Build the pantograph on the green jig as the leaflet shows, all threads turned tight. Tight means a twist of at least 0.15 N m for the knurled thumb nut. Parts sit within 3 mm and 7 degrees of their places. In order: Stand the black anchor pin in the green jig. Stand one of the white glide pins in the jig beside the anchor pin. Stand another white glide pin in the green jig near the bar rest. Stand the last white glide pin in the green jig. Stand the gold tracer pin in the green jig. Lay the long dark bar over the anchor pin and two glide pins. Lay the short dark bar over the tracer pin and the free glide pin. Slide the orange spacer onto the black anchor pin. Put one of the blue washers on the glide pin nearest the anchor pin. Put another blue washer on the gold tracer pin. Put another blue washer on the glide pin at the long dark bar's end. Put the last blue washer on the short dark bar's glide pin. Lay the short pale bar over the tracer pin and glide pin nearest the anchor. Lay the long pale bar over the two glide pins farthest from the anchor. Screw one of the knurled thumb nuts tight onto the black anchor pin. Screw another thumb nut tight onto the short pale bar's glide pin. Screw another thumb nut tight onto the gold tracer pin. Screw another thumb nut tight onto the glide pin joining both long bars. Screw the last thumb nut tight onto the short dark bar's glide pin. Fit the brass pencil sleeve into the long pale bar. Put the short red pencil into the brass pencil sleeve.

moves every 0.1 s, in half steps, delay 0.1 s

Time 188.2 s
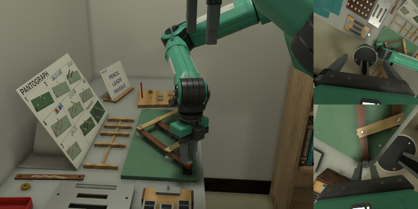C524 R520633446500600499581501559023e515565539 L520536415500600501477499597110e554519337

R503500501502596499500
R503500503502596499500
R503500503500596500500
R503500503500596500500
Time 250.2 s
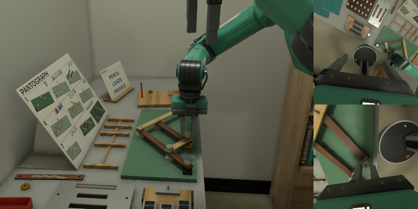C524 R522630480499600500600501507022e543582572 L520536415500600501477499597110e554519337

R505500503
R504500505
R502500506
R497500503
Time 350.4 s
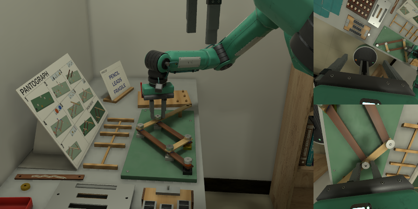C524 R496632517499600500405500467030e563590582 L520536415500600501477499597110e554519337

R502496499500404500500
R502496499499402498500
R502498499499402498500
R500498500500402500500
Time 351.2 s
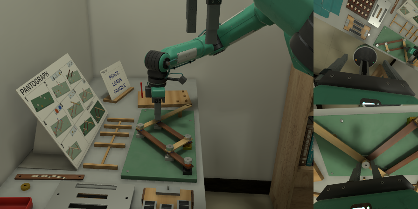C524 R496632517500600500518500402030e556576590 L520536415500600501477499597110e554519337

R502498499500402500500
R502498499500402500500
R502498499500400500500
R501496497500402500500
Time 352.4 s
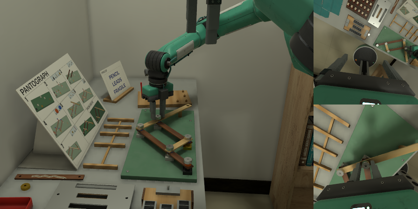C524 R496633517499600499574501568030e551564593 L520536415500600501477499597110e554519337

R502498499500446500500
R501498497500480500500
hold
hold
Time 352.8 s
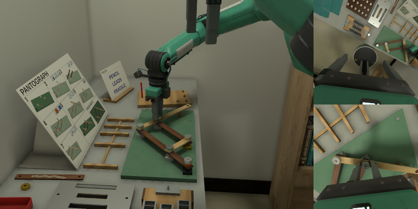C524 R496633518499600500539501592030e550562594 L520536415500600501477499597110e554519337

R502498499500510500486
R504498499500544500500
R504498499500578500500
R504498499500594500500
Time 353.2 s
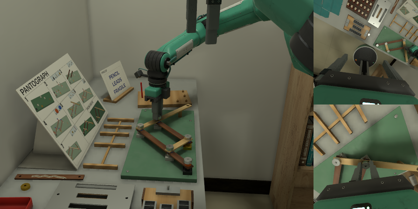C524 R496633518500600500550500586023e550562593 L520536415500600501477499597110e554519337

R502498499498598501492
R501498497499598503500
R503498497501598502500
R501498497500598500500
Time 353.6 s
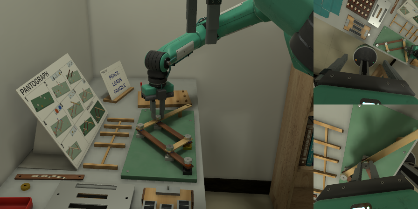C524 R496633518500600500594500534023e551565593 L520536415500600501477499597110e554519337

R501498497498598501500
R501498497499598503500
R501498497499598503500
R501498497501598502500
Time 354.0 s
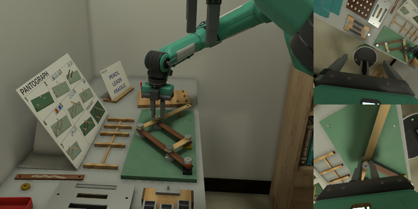C524 R496633518500600500593500464023e553569592 L520536415500600501477499597110e554519337

R501498497500600500500
R501498497499598503500
R501498497499598503500
R501498497501598502500
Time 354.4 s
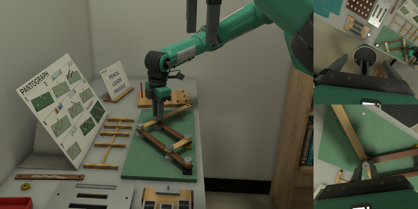C524 R496633517500600500547500412023e555573591 L520536415500600501477499597110e554519337

R501498497500598500500
R501498497498598501500
R502498499499600503500
R502496499501598502500
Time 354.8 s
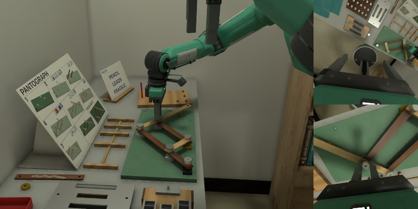C524 R496633517500600500479500402023e557578589 L520536415500600501477499597110e554519337

R501498497501598502500
R501498497500598500500
R502498499498598501500
R502498499499598503500
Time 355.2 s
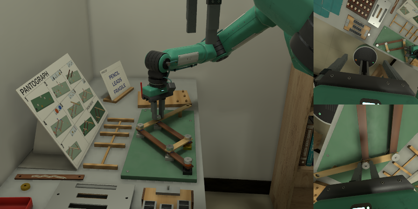C524 R496633517500600500415500448023e561585585 L520536415500600501477499597110e554519337

R504498499501598502500
R504496499500598500500
R503496497500596500500
R503498497500598500500
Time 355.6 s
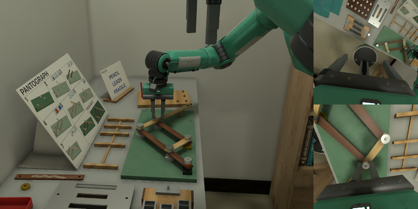C524 R496633517499600500400499507023e564590582 L520536415500600501477499597110e554519337

R503498497500598500500
R504498499500578500500
R504498499500538500500
R506498498500510500500
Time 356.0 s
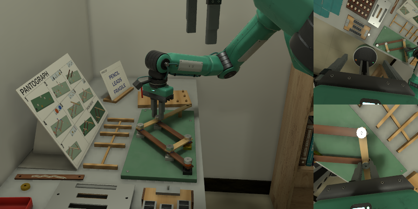C524 R496633517499600500428499569023e569600573 L520536415500600501477499597110e554519337

hold
hold
R504498499499478498510
R504498499499440498508
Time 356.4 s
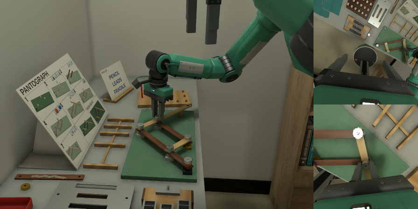C524 R496633517499600500429499571023e570601572 L520536415500600501477499597110e554519337

R504498499499410498500
R500496500500402500500
R500498500500402500500
R502498499500402500500
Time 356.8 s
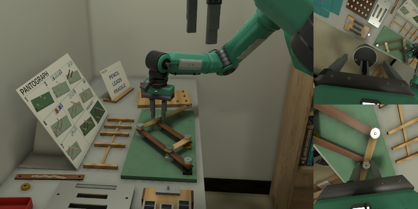C524 R496633517499600500403499524031e566594579 L520536415500600501477499597110e554519337

R504498499502402499500
R502496499502404499500
R500496500500402500500
R502498499499402498500
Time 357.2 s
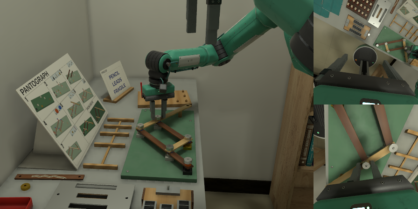C524 R496633517499600500415500447031e561584586 L520536415500600501477499597110e554519337

R502498499499402498500
R502496499500402500500
R504496499500402500500
R502496499500402500500
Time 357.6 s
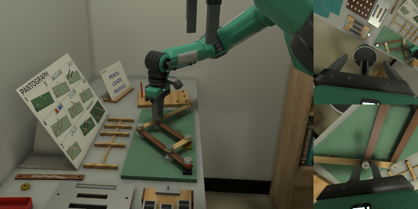C524 R496633517500600500471500404031e557577589 L520536415500600501477499597110e554519337

R502498499500404500500
R502498499500404500500
R502498499500402500500
R502498499500402500500
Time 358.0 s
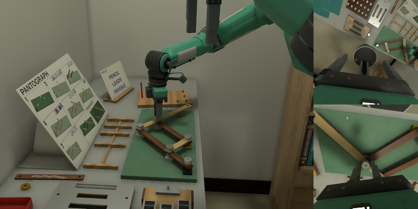C524 R496633517499600500539500408031e555572591 L520536415500600501477499597110e554519337

R502498499500402500500
R501496497500402500500
R502496499502402499500
R502498499502402499500
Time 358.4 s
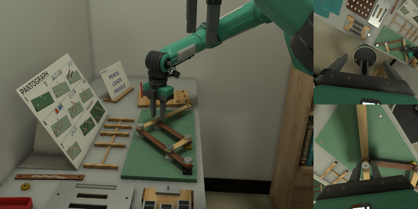C524 R496633517499600499586500448031e553569592 L520536415500600501477499597110e554519337

R504498499500402500500
R501498497500402500500
R502498499500402500500
R502498499502404499500
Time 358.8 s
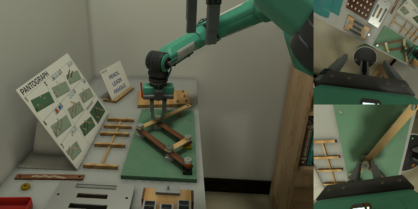C524 R496633517499600500599501517031e551565593 L520536415500600501477499597110e554519337

R502496499502404499500
R501496497500402500500
R504498499499406498500
R504498499500436500500
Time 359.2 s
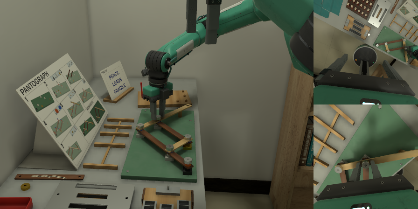C524 R496633517499600500564501577031e550562593 L520536415500600501477499597110e554519337

hold
R502496499500496500500
hold
hold
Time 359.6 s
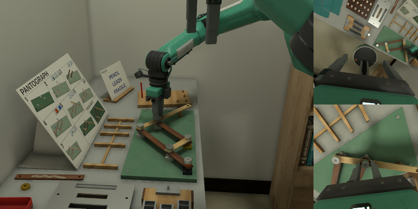C524 R496633517500600499540501592031e549561594 L520536415500600501477499597110e554519337

R501498497500506500485
R501498497500536500500
R502498499500572500500
R502498499500592500500
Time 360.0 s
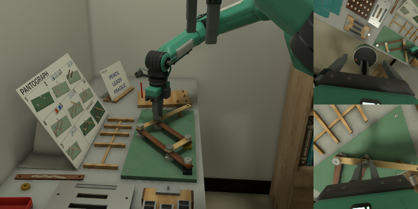C524 R496633517500600499549501587023e549561594 L520536415500600501477499597110e554519337

R504500499501598502500
R504500499501598502500
R502498499500598500500
R502498499500598500500
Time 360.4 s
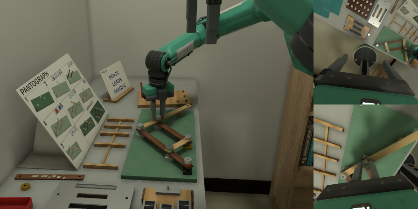C524 R496633517499600500593501536023e551564593 L520536415500600501477499597110e554519337

R502500499500600500500
R504500499501598502500
R504500499500598500500
R502500499498596501500
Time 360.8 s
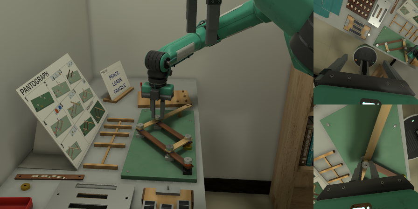C524 R496633517499600500591501459023e553569592 L520536415500600501477499597110e554519337

R502500499498598501500
R504500499501598502500
R503500497500598500500
R501500497500598500500
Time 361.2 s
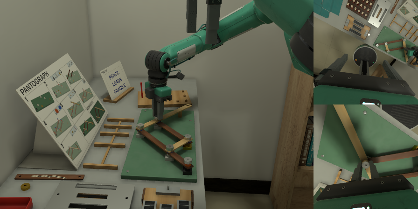C524 R496633517499600500550500413023e555571591 L520536415500600501477499597110e554519337

R501500497500598500500
R501500497500598500500
R504500499501598502500
R504500499499598503500
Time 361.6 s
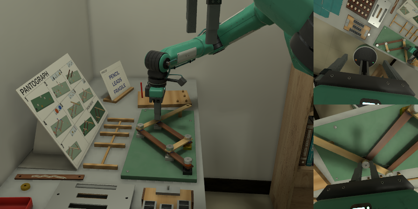C524 R496633517500600500482500402023e556576589 L520536415500600501477499597110e554519337

R503500497498598501500
R501500497500598500500
R501500497500598500500
R501500497500598500500
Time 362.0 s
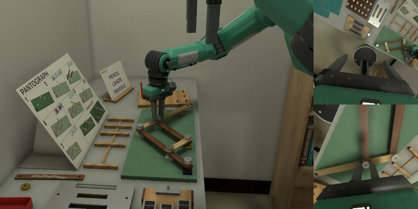C524 R496633517500600500417500445023e560583586 L520536415500600501477499597110e554519337

R503500497498598501500
R503500497499598503500
R503500497501598502500
R501500497500596500500
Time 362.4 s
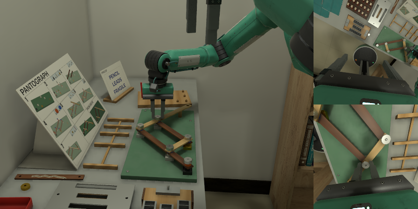C524 R496633517499600500400499504023e563588583 L520536415500600501477499597110e554519337

R501500497498598501500
R501500497498584501500
R503500497500548500500
hold
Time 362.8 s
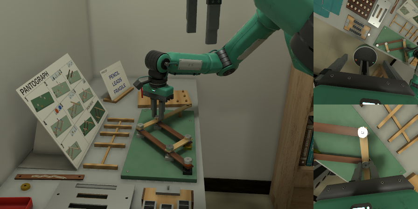C524 R496633517500600500424500565023e567597576 L520536415500600501477499597110e554519337

hold
hold
R503500497500484500510
R503500497500448500508
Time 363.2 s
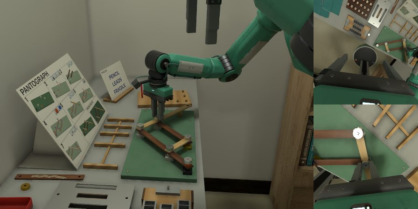C524 R496633517500600500429500570023e569600572 L520536415500600501477499597110e554519337

R502500499500416500500
R500498500500404500500
R502496499499402498500
R502496499499402498500
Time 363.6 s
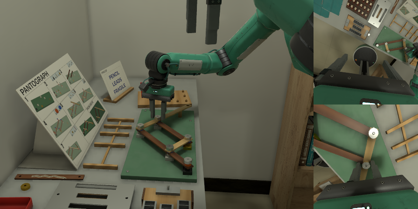C524 R496633517499600500404499527031e566594579 L520536415500600501477499597110e554519337

R502496499500402500500
R502498499500404500500
R502496499500404500500
R502498499500402500500
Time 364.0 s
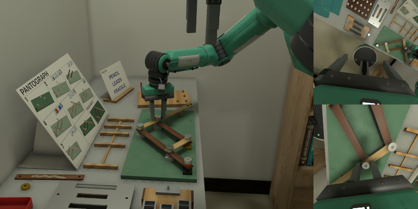C524 R496633517500600500409500458031e561586584 L520536415500600501477499597110e554519337

R502496499500402500500
R502496499500404500500
R504498499500404500500
R502498499500402500500
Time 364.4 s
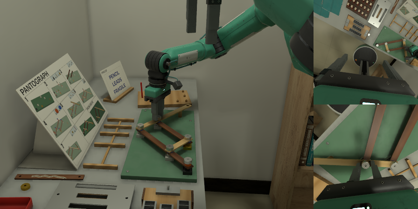C524 R496633517499600500466500406031e557578589 L520536415500600501477499597110e554519337

R502498499500402500500
R502496499500402500500
R502496499502402499500
R502498499502402499500
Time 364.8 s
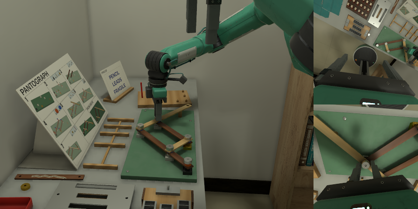C524 R496633517499600500527500404031e555573591 L520536415500600501477499597110e554519337

R502498499500402500500
R502496499500404500500
R504496499500402500500
R502498499500402500500
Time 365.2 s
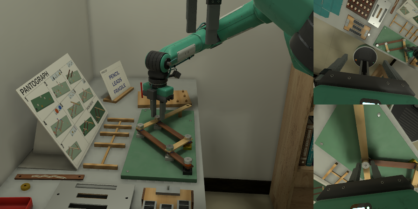C524 R496633517499600500583501444031e553569592 L520536415500600501477499597110e554519337

R501498497500402500500
R501496497502404499500
R504498499502402499500
R502498499500404500500
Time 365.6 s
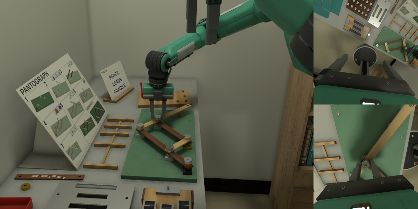C524 R496633517499600500599501512031e551565593 L520536415500600501477499597110e554519337

R502498499499402498500
R502496499502402499500
R504498499502404499500
R501496497500432500500
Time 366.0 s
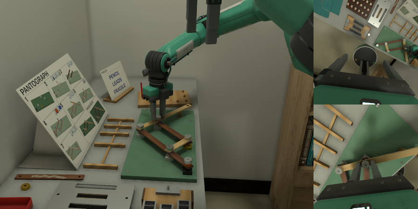C524 R496633517500600500567500574031e550562593 L520536415500600501477499597110e554519337

R502498499500468500500
hold
R504498499
R503498497500502500485
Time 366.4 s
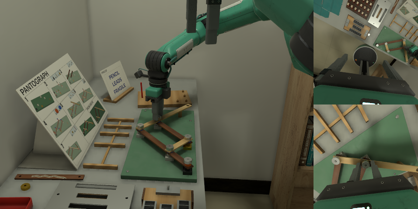C524 R496633517499600500542500591031e549561594 L520536415500600501477499597110e554519337

R501498497500528500500
R502498499500566500500
R502498499500590500500
R502498499500598500493
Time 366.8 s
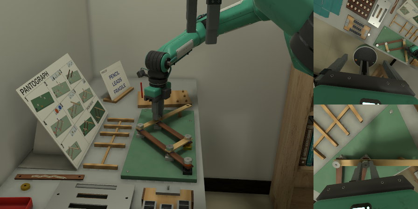C524 R496633517500600500561500580022e550562593 L520536415500600501477499597110e554519337

R502498499499600503504
R504498499499598503500
R504498499500598500500
R504498499500596500500
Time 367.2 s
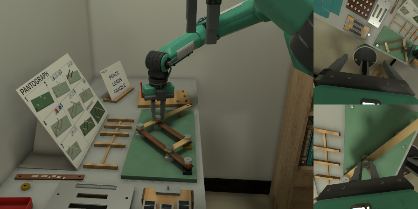C524 R496633517499600499599501513022e552566593 L520536415500600501477499597110e554519337

R504498499500598500500
R504498499500598500500
R504498499500598500500
R504498499500596500500
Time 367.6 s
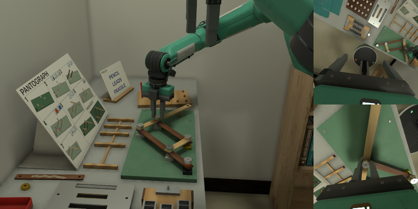C524 R496633517499600500588500452022e553568592 L520536415500600501477499597110e554519337

R504498499500596500500
R504498499500598500500
R504498499500598500500
R504498499498598501500
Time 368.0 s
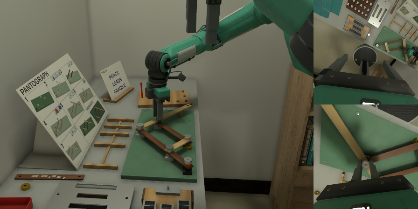C524 R496633517499600500537500407022e555572591 L520536415500600501477499597110e554519337

R504498499498598501500
R503498497500598500500
R503498497500598500500
R503498497500598500500
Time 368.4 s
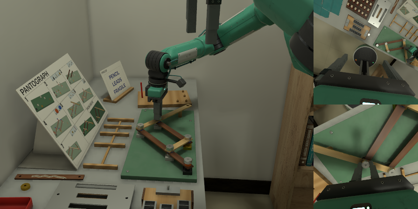C524 R496633517499600500459499409022e558578589 L520536415500600501477499597110e554519337

R503498497500596500500
R503498497500596500500
R503498497498598501500
R503498497498598501500
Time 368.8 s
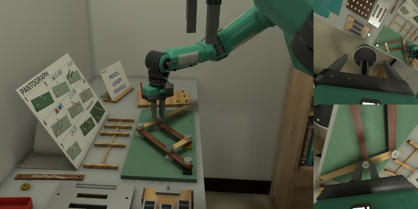C524 R496633517499600500410499457022e561584586 L520536415500600501477499597110e554519337

R503498497500598500500
R503498497500598500500
R503498497498598501500
R503498497498598501500
